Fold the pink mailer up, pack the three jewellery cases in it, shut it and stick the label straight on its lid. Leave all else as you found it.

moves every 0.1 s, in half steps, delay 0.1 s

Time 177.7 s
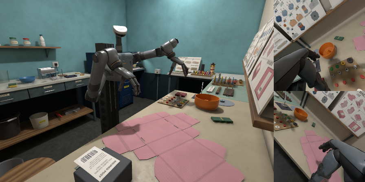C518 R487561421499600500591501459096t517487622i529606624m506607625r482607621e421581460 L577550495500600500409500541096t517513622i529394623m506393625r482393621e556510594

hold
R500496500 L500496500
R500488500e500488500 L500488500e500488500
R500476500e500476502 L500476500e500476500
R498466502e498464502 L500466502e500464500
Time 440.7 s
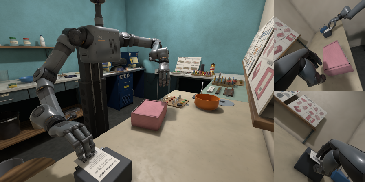C518 R460584328556574464563433460021t517527623i525564625m506566625r486567621e371542423 L539557449500600491504509600032t517477623i526430624m506430624r485429621e539492565

Rt500504500i499494500m500495500r500496500
Rt500506500i499494500m500494500r500496500
Rt500506500i499494500m500494500r500496500
Rt500505500i499494500m500494500r500496500
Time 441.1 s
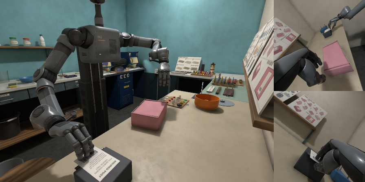C518 R460584328556574464563433460010t517531624i524557625m506559625r486562621e371542423 L539557449500600491504509600032t517477623i526430624m506430624r485429621e539492565

Ri500499499m500499499r500496500
Rt500506498i500496498m500498498r501491500
Rt501509497i500495497m500498498r501491500
hold
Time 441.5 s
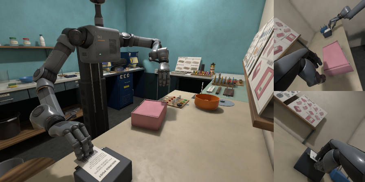C518 R460583328556574464563433460007t517533624i524555625m506558625r487555621e371542423 L539557449500600491504509600032t517477623i526430624m506430624r485429621e539492565

Rm500497499r500498500
Rr500498499
hold
Rr500497499
Rt500508498i500495499
Rt501509497
Rt501510497i500494498
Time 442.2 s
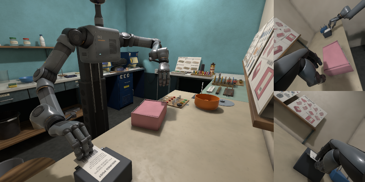C518 R460583328556574463562433460004t517534623i524554624m506556624r487553621e371542423 L539557449500600491504509600032t517477623i526430624m506430624r485429621e539492565

L500500498
hold
hold
R500488500
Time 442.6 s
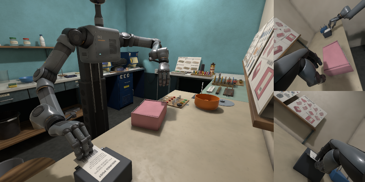C518 R460583328556574463562433460004t517535623i524553625m506556624r487552621e371542423 L539557449500600491504509600032t517477623i526430624m506430624r485429621e539492565

R500468500r500496498
R498454500
R492446505t500505499i500494498m500499500r500499499
R477434516m500498499
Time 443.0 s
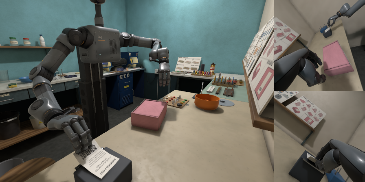C518 R460576328556574464563433460000t517540622i524552624m506555624r487549620e367539422 L539557449499600491504509600032t517477623i526430624m506430624r485429621e539493565

R464426523
R456426527i500494498m500497499
R456432529m500497499r500501501
R473458518t501505498
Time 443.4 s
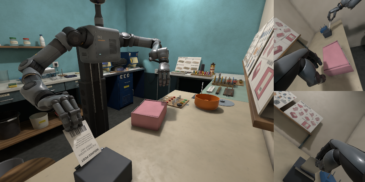C518 R452560333556574464563433460000t517539623i524551624m506555624r487550620e354530423 L539557449499600491504509600032t517477623i526430624m506430624r485429621e539492565

R494484506m500497499
Rt501506498r500499500
hold
hold
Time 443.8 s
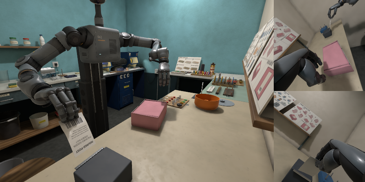C518 R450556335556574464563433460000t517539622i524551624m506554624r487550621e350526425 L539557449499600491504509600032t517477623i526430624m506430624r485429621e539492565

hold
R498500502
hold
hold
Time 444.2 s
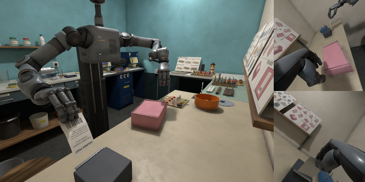C518 R450556335556574464562433460000t517539622i524551624m506554624r487550621e350526425 L539557449500600491504509600032t517477623i526430624m506430624r485429621e539492565

hold
R524500534498498498500 L505496486500508500500
R549498568498496496500m500497498r500499500 L512490473500518500500
R561496579496494494500 L516488467500522500500
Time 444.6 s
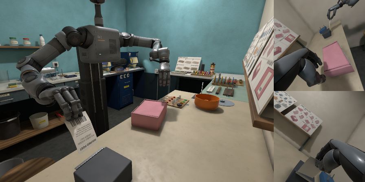C518 R454556340557573464562432461000t517539622i524551624m506554624r487550621e350527426 L539557447499600491508509599032t517477623i526430624m506430624r485429621e540492564

R561496577496494494500 L514490469500520500500
R559496576498494494500 L509492481500512500500
R559496576498494494500 L502496494
R559496578496494494500
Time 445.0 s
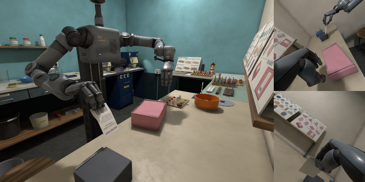C518 R467555357562570465561429465000t517539622i524551624m506553623r487549621e352535433 L542555442498600492520508598032t517477623i526430624m506430624r485429621e541491556

R559496578496494494500
R559496576496494494500
R559496574498494496500
R559496576498494496500
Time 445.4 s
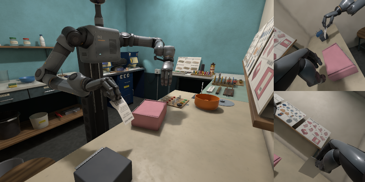C518 R481555374567566466559425469000t517539622i524551624m506553623r487549621e359543441 L542555442498600492520509598032t517477623i526430624m506430624r485429621e541491556

R559498576496494494500
R559498576496494494500e541532539
R559496576498494494500e541528537
R559496576498494494500e545526543
